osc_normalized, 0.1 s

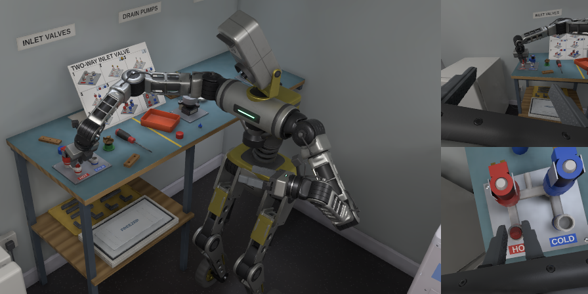R 536 -438 57, 0 -44 -90, -100 0 0, 23. L 389 229 304, 28 -96 -7, -91 -25 -34, 110. Base. Camera 1333 832 1154, -66 -50 -57, -65 76 8

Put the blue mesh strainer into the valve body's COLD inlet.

[-0.003, 0.004, 0.054, 0.000, 0.000, 0.000, 0.59, 0.000, 0.000, 0.000, 0.000, 0.000, 0.000, -1.00, 0.000, 0.000, 0.000]
